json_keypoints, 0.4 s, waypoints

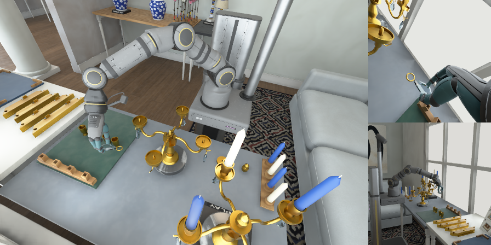R 537 -278 183, -2 7 -100, 97 24 0, 12, tips 13 23 104, 13 58 105, 5 37 57. Base. Camera 791 60 656, -69 -20 -70, -34 94 7
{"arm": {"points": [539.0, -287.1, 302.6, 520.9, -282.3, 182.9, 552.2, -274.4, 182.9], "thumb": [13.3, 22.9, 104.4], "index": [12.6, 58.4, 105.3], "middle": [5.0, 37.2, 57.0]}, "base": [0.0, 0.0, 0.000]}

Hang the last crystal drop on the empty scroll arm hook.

{"arm": {"points": [599.8, -159.2, 291.7, 584.3, -157.7, 172.3, 598.4, -143.6, 172.3], "thumb": [13.7, 26.3, 103.8], "index": [13.3, 55.3, 105.1], "middle": [5.0, 37.3, 57.2]}, "base": [-0.1, 0.0, 0.000]}
